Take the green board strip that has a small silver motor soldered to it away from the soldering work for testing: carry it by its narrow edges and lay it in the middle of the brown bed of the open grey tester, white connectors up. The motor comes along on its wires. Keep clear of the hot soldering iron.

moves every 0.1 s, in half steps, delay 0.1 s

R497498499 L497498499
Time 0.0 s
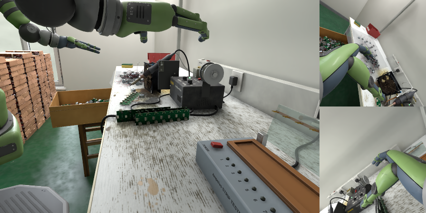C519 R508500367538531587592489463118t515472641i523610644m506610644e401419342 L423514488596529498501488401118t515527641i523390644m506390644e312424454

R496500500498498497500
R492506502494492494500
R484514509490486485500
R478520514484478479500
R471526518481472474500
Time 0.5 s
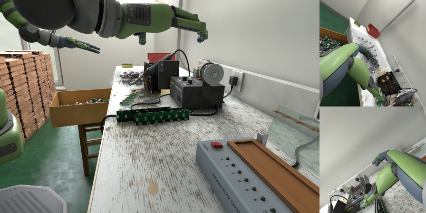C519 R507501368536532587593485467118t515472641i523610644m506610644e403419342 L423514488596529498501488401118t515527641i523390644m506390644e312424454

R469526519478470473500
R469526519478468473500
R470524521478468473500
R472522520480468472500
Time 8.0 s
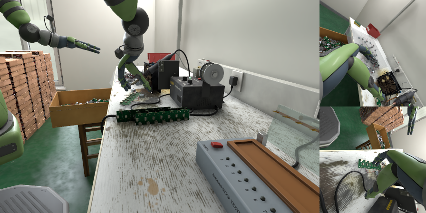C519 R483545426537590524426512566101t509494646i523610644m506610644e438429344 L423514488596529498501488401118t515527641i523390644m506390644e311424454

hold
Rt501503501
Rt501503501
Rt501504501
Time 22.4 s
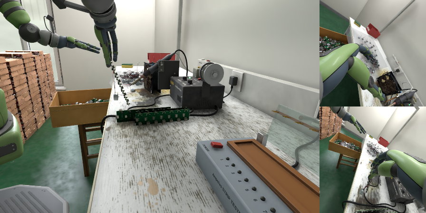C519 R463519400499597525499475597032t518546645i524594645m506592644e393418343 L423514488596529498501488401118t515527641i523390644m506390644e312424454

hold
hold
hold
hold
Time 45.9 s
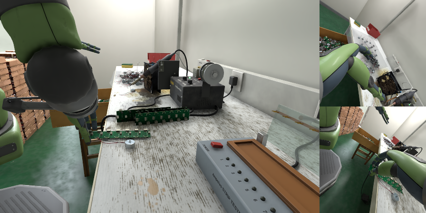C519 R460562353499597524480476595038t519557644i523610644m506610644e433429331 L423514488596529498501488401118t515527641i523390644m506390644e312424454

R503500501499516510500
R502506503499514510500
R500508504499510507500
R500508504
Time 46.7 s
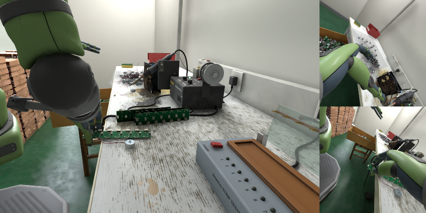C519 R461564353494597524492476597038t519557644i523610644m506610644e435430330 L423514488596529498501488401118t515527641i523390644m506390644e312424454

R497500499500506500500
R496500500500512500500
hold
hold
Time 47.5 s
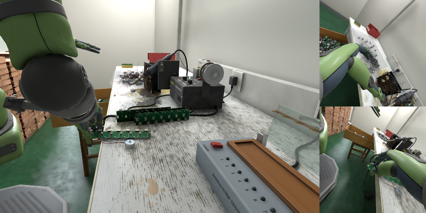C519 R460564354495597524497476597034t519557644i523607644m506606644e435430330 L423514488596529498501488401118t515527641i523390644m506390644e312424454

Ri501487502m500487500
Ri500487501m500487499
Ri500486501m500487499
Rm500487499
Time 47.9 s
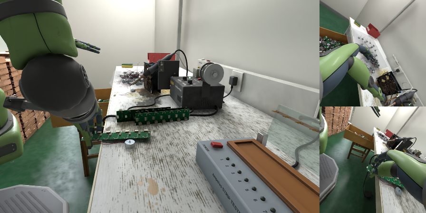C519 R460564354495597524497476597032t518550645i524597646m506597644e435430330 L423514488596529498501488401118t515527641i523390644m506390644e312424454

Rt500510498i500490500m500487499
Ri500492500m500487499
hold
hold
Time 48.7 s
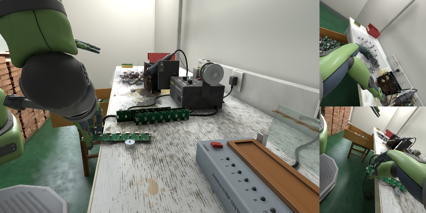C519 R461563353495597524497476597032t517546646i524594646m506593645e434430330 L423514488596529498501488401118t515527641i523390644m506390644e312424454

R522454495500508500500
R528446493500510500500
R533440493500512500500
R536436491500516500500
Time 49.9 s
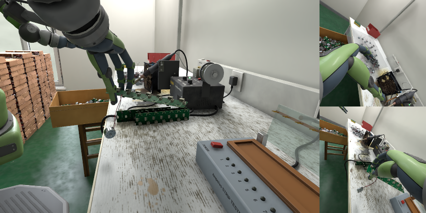C519 R479529347504597524534476591032t517546646i524593646m506593645e410420339 L423514488596529498501488401118t515527641i523390644m506390644e312424454

R511468491
hold
hold
hold
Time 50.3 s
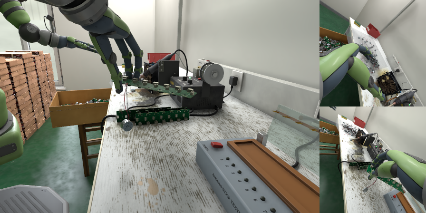C519 R482524345507597523542476588032t517546646i524593646m506593645e404419341 L423514488596529498501488401118t515527641i523390644m506390644e312424454

hold
hold
hold
hold
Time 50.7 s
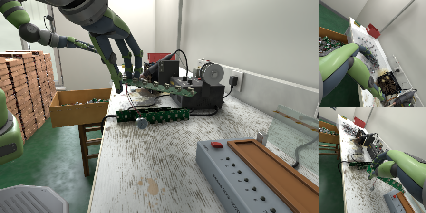C519 R482524345507597523542476588032t517546646i524593646m506593645e404419341 L423514488596529498501488401118t515527641i523390644m506390644e312424454

R500498500
hold
hold
hold
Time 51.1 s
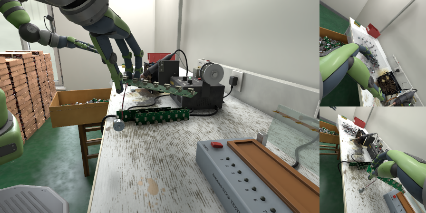C519 R482524345507597523542476588032t517546646i524593646m506593645e404419341 L423514488596529498501488401118t515527641i523390644m506390644e312424454

hold
hold
hold
hold
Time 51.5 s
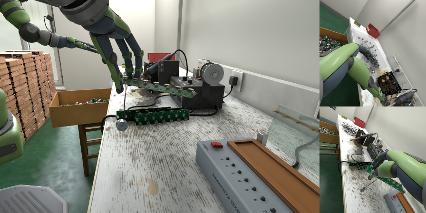C519 R482524345507597523542476588032t517546646i524593646m506593645e404419341 L423514488596529498501488401118t515527641i523390644m506390644e312424454

hold
hold
hold
hold
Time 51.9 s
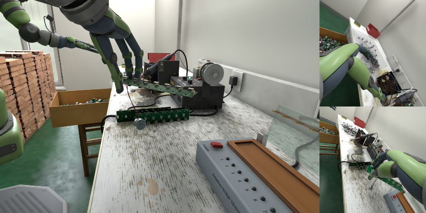C519 R482524345507597523542476588032t517546646i524593646m506593645e404419341 L423514488596529498501488401118t515527641i523390644m506390644e312424454

hold
hold
hold
hold
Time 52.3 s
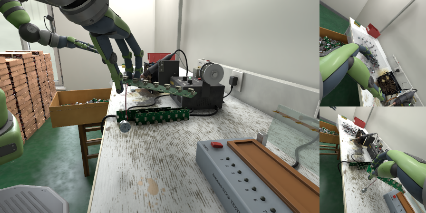C519 R482524345507597523542476588032t517546646i524593646m506593645e404419341 L423514488596529498501488401118t515527641i523390644m506390644e312424454

hold
hold
hold
hold
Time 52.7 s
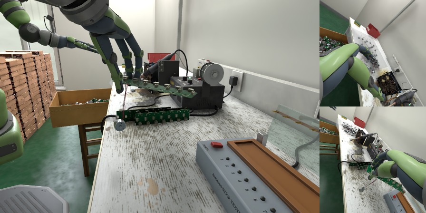C519 R482524345507597523542476588032t517546646i524593646m506593645e404419341 L423514488596529498501488401118t515527641i523390644m506390644e312424454

hold
hold
hold
hold
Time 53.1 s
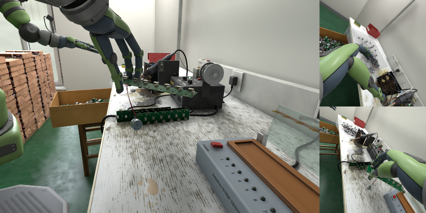C519 R482524345507597523542476588032t517546646i524593646m506593645e404419341 L423514488596529498501488401118t515527641i523390644m506390644e312424454

hold
hold
hold
hold
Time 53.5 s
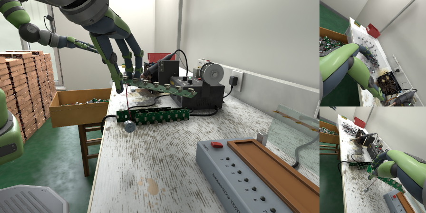C519 R482524345507597523542476588032t517546646i524593646m506593645e404419341 L423514488596529498501488401118t515527641i523390644m506390644e312424454

hold
hold
hold
hold
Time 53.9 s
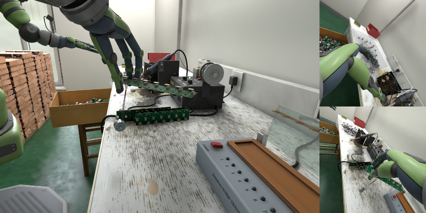C519 R482524345507597523542476588032t517546646i524593646m506593645e404419341 L423514488596529498501488401118t515527641i523390644m506390644e312424454

hold
hold
hold
hold
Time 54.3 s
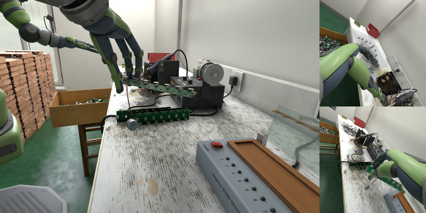C519 R482524345507597523542476588032t517546646i524593646m506593645e404419341 L423514488596529498501488401118t515527641i523390644m506390644e312424454

hold
hold
hold
hold
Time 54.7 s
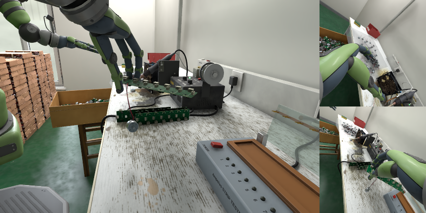C519 R482524345507597523542476588032t517546646i524593646m506593645e404419341 L423514488596529498501488401118t515527641i523390644m506390644e312424454

hold
hold
hold
hold
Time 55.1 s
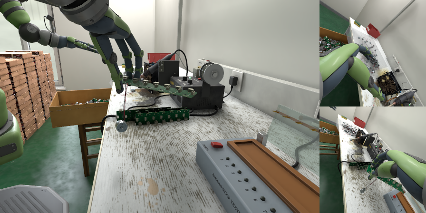C519 R482524345507597523542476588032t517546646i524593646m506593645e404419341 L423514488596529498501488401118t515527641i523390644m506390644e312424454

hold
hold
hold
R509494495500508500500
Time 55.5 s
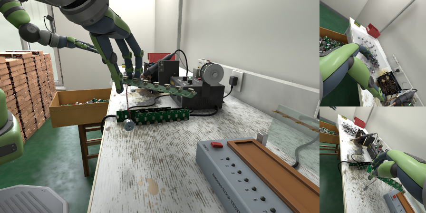C519 R482524345507597523542476588032t517546646i524593646m506593645e404419341 L423514488596529498501488401118t515527641i523390644m506390644e312424454

R521490488499516498500
R543480478499528498500
R560476471498538497500
R571472467498544497500
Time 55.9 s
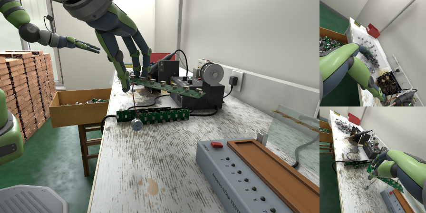C519 R487522343510597522550476583032t517546646i524593646m506593645e404419341 L423514488596529498501488401118t515527641i523390644m506390644e312424454

R576474467497548495500
R576476467497548495500e505498509
R577480469498548497500e509500509
R574490468498546497500
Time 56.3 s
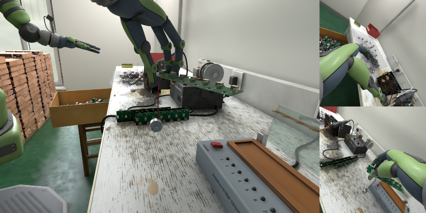C519 R500518337517597517571476566032t517546646i524593646m506593645e404419342 L423514488596529498501488401118t515527641i523390644m506390644e312424454

R573496471498546497500
R571502472500546496500
R571506472501546497500
R571512472501544497500
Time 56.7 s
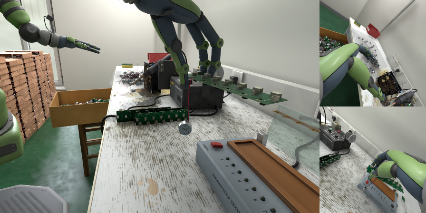C519 R514518332522597511586475544032t517546646i524593646m506593645e407419342 L423514488596529498501488401118t515527641i523390644m506390644e311424454

R568518474499538498500
R560530480499528498500
R551538485499520498500
R542548488
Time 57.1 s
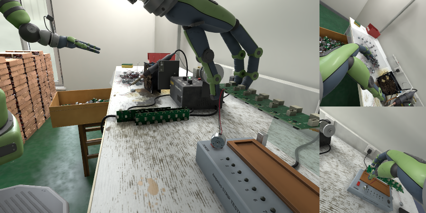C519 R526522328524597507594475525032t517546646i524593646m506593645e414421339 L423514488596529498501488401118t515527641i523390644m506390644e311424454

R533554493499506498500
R526556497
R521558500500500500500
R517556502
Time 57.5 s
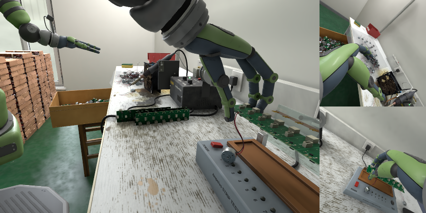C519 R532532326525597506594475521032t517546646i524593646m506593645e423424335 L423514488596529498501488401118t515527641i523390644m506390644e311424454

R515556503498500501500
R513546502498500501500
R508534502
R503516501
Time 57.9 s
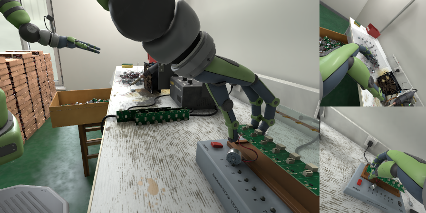C519 R535541327524597505595476521032t517546646i524593646m506593645e431428333 L423514488596529498501488401118t515527641i523390644m506390644e311424454

hold
hold
hold
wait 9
R495486491
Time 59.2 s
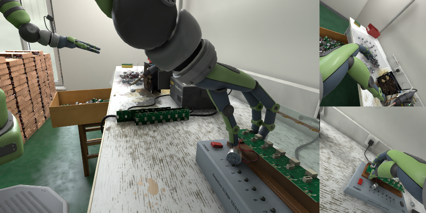C519 R535543327524597505595476521032t517546646i524593646m506593645e433429332 L423514488596529498501488401118t515527641i523390644m506390644e311424454

R495476482
R492458465502500499500
R490450453503502498500
R491448439
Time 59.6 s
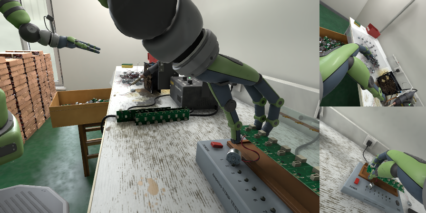C519 R535539324524597506595475521032t517546646i524593646m506593645e431428333 L423514488596529498501488401118t515527641i523390644m506390644e311424454

R493452430
R498460426
R499466425
R501476431
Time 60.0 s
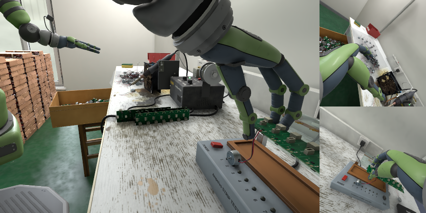C519 R534531312525597507595475520032t517546646i524593646m506593645e429427332 L423514488596529498501488401118t515527641i523390644m506390644e311424454

R499482445
R498500480
R496516514
R496534546498500501500
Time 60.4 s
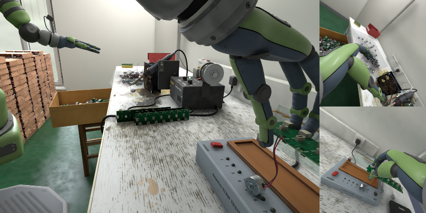C519 R535529304525597507595475520032t517546646i524593646m506593645e430428331 L423514488596529498501488401118t515527641i523390644m506390644e311424454

R496540562499500503500
R497540565
R497538565499500503500
R499538560499500503500
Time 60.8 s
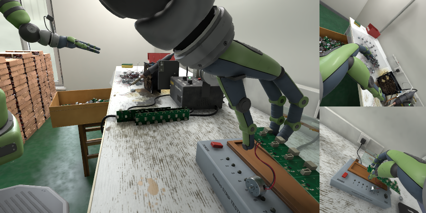C519 R534536314523597506595476520032t517546646i524593646m506593645e431428331 L423514488596529498501488401118t515527641i523390644m506390644e311424454

R500536557500500504500
R500528546
R500518537499498503500
R497508520
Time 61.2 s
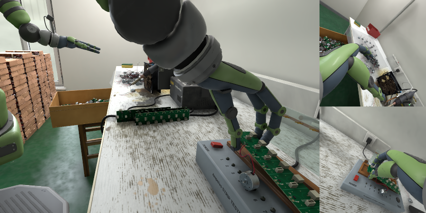C519 R535543323521598506595478520032t517546646i524593646m506593645e433429332 L423514488596529498501488401118t515527641i523390644m506390644e311424454

hold
hold
hold
hold
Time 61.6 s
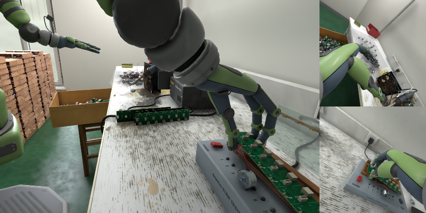C519 R534544325520598506595479521032t517546646i524593646m506593645e434429332 L423514488596529498501488401118t515527641i523390644m506390644e311424454

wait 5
R498500501497500499500
R499502503493500499500
R500506504488498500500
R500506504488498500500
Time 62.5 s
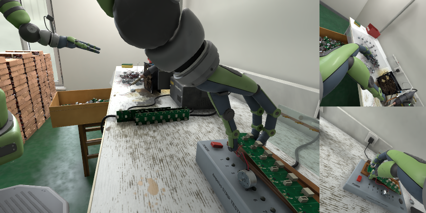C519 R535544325521598503595479522032t517546646i524593646m506593645e434429332 L423514488596529498501488401118t515527641i523390644m506390644e311424454

R502506503490498499500
R501504502493498499500
hold
hold
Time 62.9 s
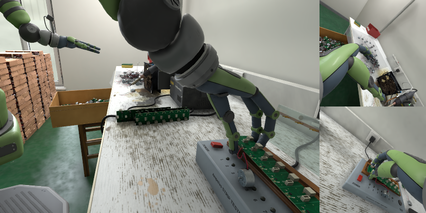C519 R535546325521598498595480524032t517546646i524593646m506593645e434429332 L423514488596529498501488401118t515527641i523390644m506390644e311424454

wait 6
R498500501
R498502501
R498504501
hold
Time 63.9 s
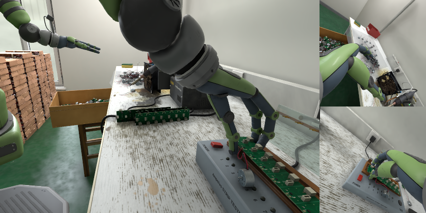C519 R535546325521598498595480524032t517546646i524593646m506593645e435429332 L423514488596529498501488401118t515527641i523390644m506390644e311424454

hold
hold
hold
hold
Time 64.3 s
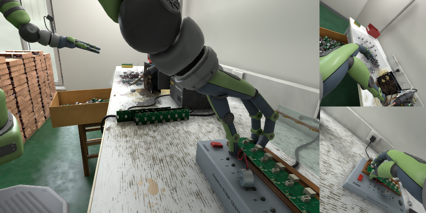C519 R535546325521598498595480524032t517546646i524593646m506593645e435430332 L423514488596529498501488401118t515527641i523390644m506390644e311424454

Rt498492501i500507500m500507500
Rt497487501i500510500m500511500
Rt497483500i500512498m500513499
Rt497484500i500502500m500504500
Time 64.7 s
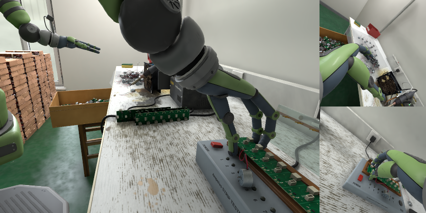C519 R535546325521598498595480524041t516542647i524599647m506599645e435430332 L423514488596529498501488401118t515527641i523390644m506390644e311424454

Rt499489500i500496500m500496500
Rt501499501i500494501m500493501
Rt503503501m500495500
hold
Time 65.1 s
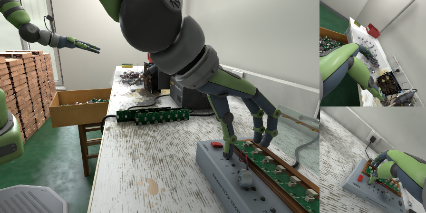C519 R536546325521598498595480524053t514532647i524600646m506600645e435430332 L423514488596529498501488401118t515527641i523390644m506390644e312424454

Rt504502500
hold
hold
R498502501t501501500
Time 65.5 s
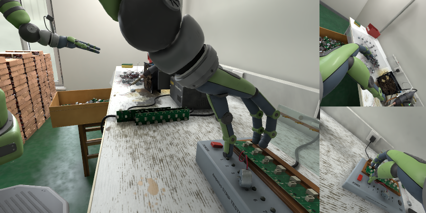C519 R535546325521598497595481524049t516533647i524598646m506598645e435429332 L423514488596529498501488401118t515527641i523390644m506390644e312424454

Rt500501500
Rt499501500
Rt499501500
R497496499504502495500t498501500
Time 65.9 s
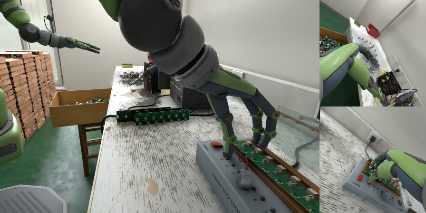C519 R535546325521598498595481524049t515534647i524598646m506598645e435429332 L423514488596529498501488401118t515527641i523390644m506390644e311424454

R497488499508504489500
R497476495513506482500
R496466493515506473500t501500500
R497468479516506466500i499500499
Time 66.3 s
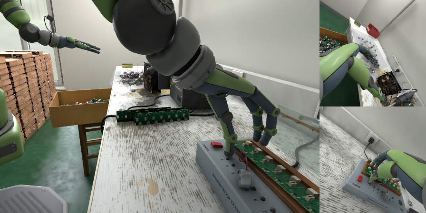C519 R535545325525597501594475522048t513535647i524598646m506598645e434429332 L423514488596529498501488401118t515527641i523390644m506390644e311424454

R497478465515504462500i499502498m500500499
R502492453512502464500
R504504450509502467500i500501498
R509512463506500474500i500500499
